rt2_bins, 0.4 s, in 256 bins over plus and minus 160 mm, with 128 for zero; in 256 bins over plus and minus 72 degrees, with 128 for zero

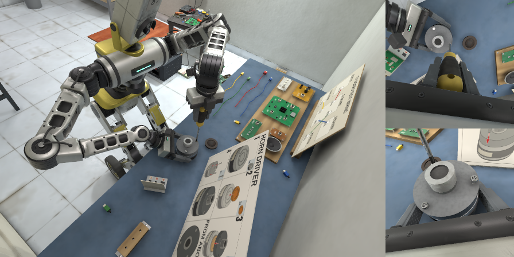R 440 -51 804, 57 65 -50, 75 -66 0, 92. L 456 -17 994, 0 0 -100, 41 91 0, 32. Base. Camera 749 -440 1538, -39 51 -77, 71 69 10

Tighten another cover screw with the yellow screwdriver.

0 128 128 128 128 128 128 51 126 128 128 128 128 40 214 128 128 128
